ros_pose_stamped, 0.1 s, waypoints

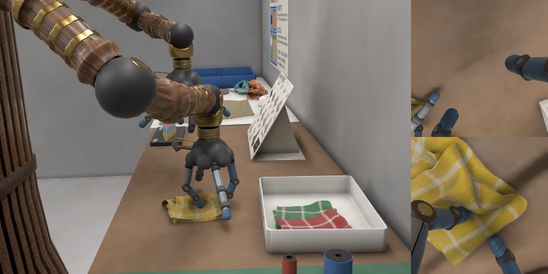R 529 -15 22, 0 0 -100, 96 29 0, 42, tips 0 -31 179, 146 0 157, 0 30 179, -146 0 157. L 440 276 174, 0 1 -100, -35 94 1, 99, tips 0 59 179, 143 0 161, 0 -60 179, -146 0 158. Base. Camera 589 -1220 522, -6 97 -26, 100 5 -4
right_pose: {position: {x: 0.5290, y: -0.0151, z: 0.0217}, orientation: {x: -0.595, y: -0.804, z: 0.000, w: 0.001}}
right_gripper: {position: 0.0415}
right_thumb: {thumb_x: 0.0000, thumb_y: -0.0309, thumb_z: 0.1789}
right_index: {index_x: 0.1457, index_y: 0.0001, index_z: 0.1573}
right_middle: {middle_x: 0.0001, middle_y: 0.0302, middle_z: 0.1789}
right_ring: {ring_x: -0.1457, ring_y: 0.0001, ring_z: 0.1574}
left_pose: {position: {x: 0.4400, y: 0.2757, z: 0.1738}, orientation: {x: -0.180, y: 0.984, z: 0.004, w: 0.001}}
left_gripper: {position: 0.0994}
left_thumb: {thumb_x: 0.0000, thumb_y: 0.0594, thumb_z: 0.1790}
left_index: {index_x: 0.1426, index_y: 0.0001, index_z: 0.1606}
left_middle: {middle_x: -0.0001, middle_y: -0.0596, middle_z: 0.1790}
left_ring: {ring_x: -0.1457, ring_y: -0.0001, ring_z: 0.1576}
base: {forward: 0.0000, left: 0.0000, turn_left: 0.000}

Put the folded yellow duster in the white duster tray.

right_pose: {position: {x: 0.5289, y: -0.0150, z: 0.0179}, orientation: {x: -0.597, y: -0.802, z: -0.002, w: 0.002}}
right_gripper: {position: 0.0420}
right_thumb: {thumb_x: 0.0000, thumb_y: -0.0312, thumb_z: 0.1790}
right_index: {index_x: 0.1455, index_y: 0.0001, index_z: 0.1572}
right_middle: {middle_x: 0.0001, middle_y: 0.0306, middle_z: 0.1791}
right_ring: {ring_x: -0.1462, ring_y: 0.0002, ring_z: 0.1569}
left_pose: {position: {x: 0.4404, y: 0.2766, z: 0.1737}, orientation: {x: -0.180, y: 0.984, z: 0.009, w: 0.001}}
left_gripper: {position: 0.0988}
left_thumb: {thumb_x: 0.0000, thumb_y: 0.0593, thumb_z: 0.1790}
left_index: {index_x: 0.1465, index_y: 0.0001, index_z: 0.1570}
left_middle: {middle_x: -0.0001, middle_y: -0.0600, middle_z: 0.1790}
left_ring: {ring_x: -0.1458, ring_y: -0.0001, ring_z: 0.1579}
base: {forward: 0.0001, left: 0.0004, turn_left: 0.000}
